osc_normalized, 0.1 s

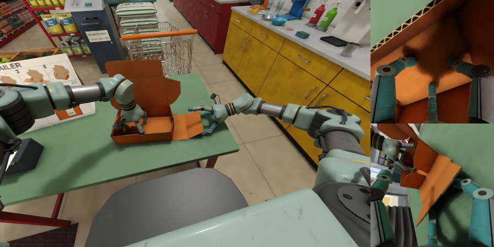R 507 -184 36, 15 90 -41, -6 -40 -91, 116, tips 0 -91 141, 47 27 146, -46 27 147. L 548 97 17, 0 -1 -100, 16 99 -1, 74, tips 0 45 146, 39 -22 146, -39 -23 146. Base. Camera 97 -21 548, 62 -16 -77, -25 -97 0

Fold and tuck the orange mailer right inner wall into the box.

[0.000, 0.000, 0.000, 0.000, 0.000, 0.000, -0.68, 0.000, -0.006, 0.001, 0.000, 0.000, 0.000, 0.000, 0.000, 0.000, 0.000, 0.000, 0.000, 0.000, 0.000, 0.000, 0.00, 0.000, 0.000, 0.000, 0.000, 0.000, 0.000, 0.000, 0.000, 0.000, 0.000, 0.000, 0.000]
